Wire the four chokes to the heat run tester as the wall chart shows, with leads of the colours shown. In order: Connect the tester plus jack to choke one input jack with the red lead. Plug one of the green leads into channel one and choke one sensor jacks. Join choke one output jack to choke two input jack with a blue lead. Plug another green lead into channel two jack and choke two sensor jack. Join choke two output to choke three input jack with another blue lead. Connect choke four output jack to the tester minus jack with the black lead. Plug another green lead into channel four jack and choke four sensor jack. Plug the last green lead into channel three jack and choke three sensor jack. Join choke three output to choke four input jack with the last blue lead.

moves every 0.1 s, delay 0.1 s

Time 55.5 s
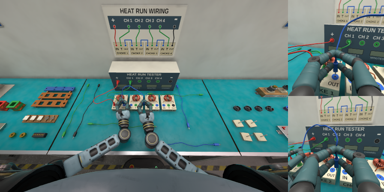C552 R501625333482501598598500518000t519496629i519505630m481512631r481490631e570617230 L465633341482497598598495517000t519502629i519494632m481488631r481510630e416613243 E500553

L501505502501500502500
L501506501
L501507501
L500506500
L500507500
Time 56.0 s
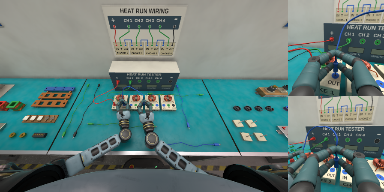C552 R501624332482501598598500518000t519496629i519505630m481512631r481490631e570617230 L465636342482495598598496517000t519502629i519494632m481488631r481510630e418613243 E500553

L500507499
L500507499
L500508499
L500508500
L500509500
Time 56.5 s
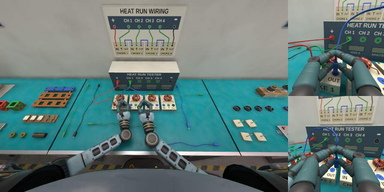C552 R501624333482501598598500518000t519496629i519505630m481512631r481490631e570617231 L465638342482495598598496517000t519502629i519494632m481488631r481510630e418614244 E500553

L500510500
L500511500
L500509501
hold
hold
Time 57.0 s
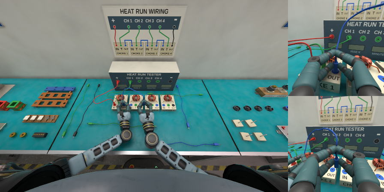C552 R501624333482501598598500518000t519496629i519505630m481512631r481490631e570617232 L465640342482494598598496517000t519502629i519494632m481488631r481510630e419614245 E500553

hold
L500503499
R499500501 L500500498t500472477i500545455m500545460r500456460
L501500498t500490492i500524482m500526484r500475485
R500499499 L501500498t500510501i500496498m500501499r500501499
Lt500515502i500488500m500494500r500508501
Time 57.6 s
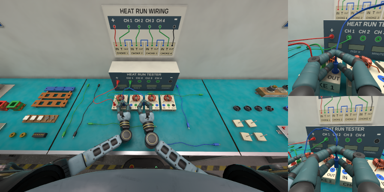C552 R500624332482501598598500518000t519496629i519505630m481512631r481490631e570617231 L465639342482495598598496517000t519503629i519494631m481488631r481510630e419614244 E500553

R501497497 L501500497m500493500r500509501
R502488489502497501500 L502498492m500494500r500508501
R502480481503493501500 L502496485m500497500r500503500
R500483481504489501500 L502492474i500498500m500500501e491498488
R495492488504487500500 L498487465500499500500m500501500r500499500e486496483
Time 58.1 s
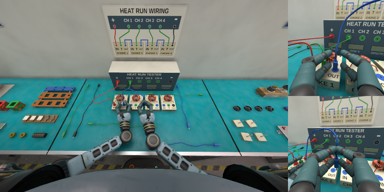C552 R501621330480500598598500520000t519496629i519505630m481512631r481490631e572617228 L466639339483496598598496517019t519518631i519483631m481481631r481519631e419614242 E500553

R487503496503488499500 L483479462500497500500r500499500e474489478
R478512501502490499500 L465473464500495499500t500502500i500498500m500499500r500501500
R466521510501491498500 L454472473501493500500
R456527521500491498500 L450475483502491500500i500498500
R456527529499492498500 L451481498502488500500
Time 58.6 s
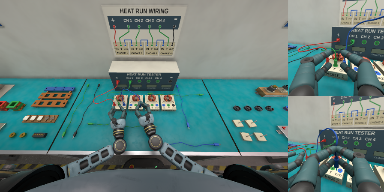C552 R492624329463496593593498537000t520496629i519505630m481512631r481490631e573617236 L455630325477496597597496522023t519520631i519481631m481481631r481520631e405607232 E500553

R462524533497494499500 L454486509501485500500
R471520531495496500500 L472490515500484499500
R479515526495497501500 L490492515499485498500
R488509516 L501495510
R495504507 L503497504499495499500
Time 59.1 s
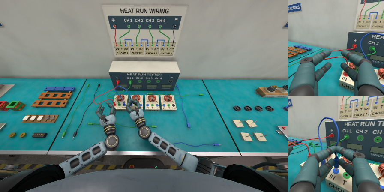C552 R479632340457499590590499543000t520496629i519505630m481512631r481490631e564618246 L442625328461497592592495539024t519520631i519480631m481480631r481520631e405607232 E500553

hold
R500500499499500500500
L501499499
hold
hold
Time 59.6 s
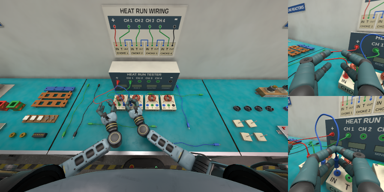C552 R477634342456501590590500544000t520496629i519505630m481512631r481490631e562617248 L442625329457498590590494543024t519520631i519480631m481480631r481520631e408609233 E500553

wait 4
R502500499
R503502498501500500500
R503504498
R502506499
R501507500
